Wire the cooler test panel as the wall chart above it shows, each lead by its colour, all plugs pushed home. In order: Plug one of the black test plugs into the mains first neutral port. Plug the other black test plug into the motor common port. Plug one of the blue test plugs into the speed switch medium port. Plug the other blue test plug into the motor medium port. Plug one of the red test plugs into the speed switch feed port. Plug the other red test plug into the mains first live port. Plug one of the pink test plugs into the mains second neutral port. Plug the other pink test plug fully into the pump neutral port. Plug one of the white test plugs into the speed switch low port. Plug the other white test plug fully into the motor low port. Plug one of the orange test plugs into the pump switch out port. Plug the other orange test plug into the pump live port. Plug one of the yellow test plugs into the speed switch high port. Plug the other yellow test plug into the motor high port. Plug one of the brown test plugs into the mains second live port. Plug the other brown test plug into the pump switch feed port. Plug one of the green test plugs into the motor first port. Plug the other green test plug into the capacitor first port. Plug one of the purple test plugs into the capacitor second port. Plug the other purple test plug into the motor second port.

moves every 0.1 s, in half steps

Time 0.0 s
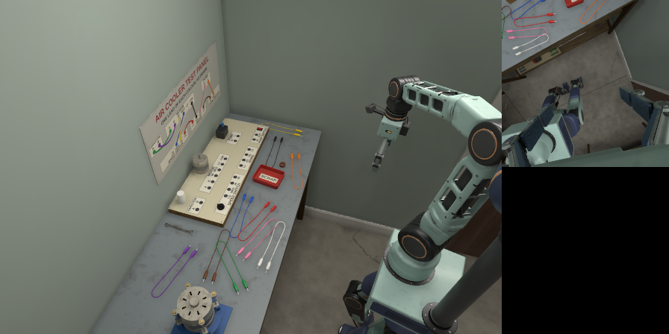C546 R607710463499600501550500587138e625618379

hold
B504499503
B516498510
B531496519
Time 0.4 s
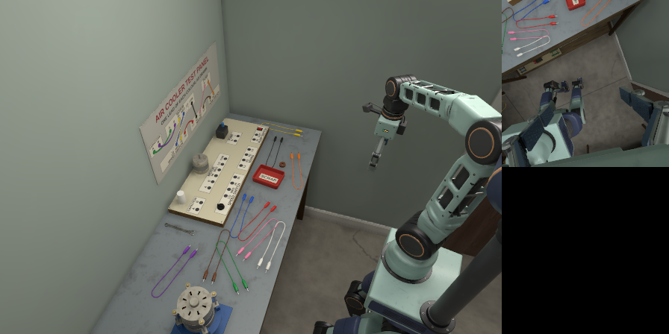C546 R603710465499600501548500588138e623618380

B544494528
B553493534
B557493536
B557493535
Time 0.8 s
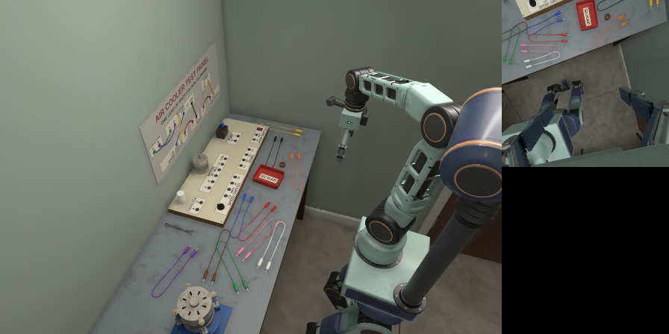C546 R574710476499600501539500592138e605618393

B551493532
B541494527
B528496518
B513499508
